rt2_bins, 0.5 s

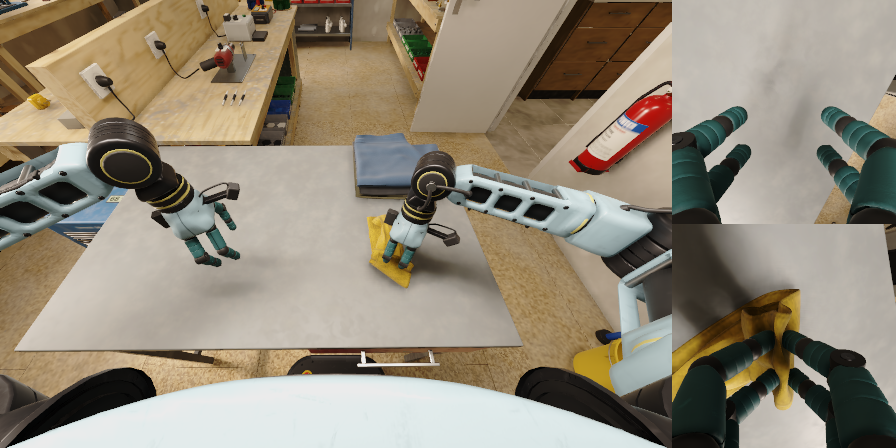R 358 -140 185, -23 12 -97, -85 47 26, 1, tips 19 -13 131, 19 5 132, -19 8 131, -19 -11 130. L 357 229 266, 0 -14 -99, -94 -34 5, 58, tips 19 37 131, 19 -37 131, -19 -37 131, -19 38 131. Base. Head 0 55. Camera 125 0 662, 57 0 -82, 0 -100 0

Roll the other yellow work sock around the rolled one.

0 132 127 129 142 155 135 255 128 128 128 128 128 128 128 128 128 128 128 128 128 128 128 128 128 128 122 128 128 128 128 128 128 128 128 128 128 128 128 128 128 128 128 128
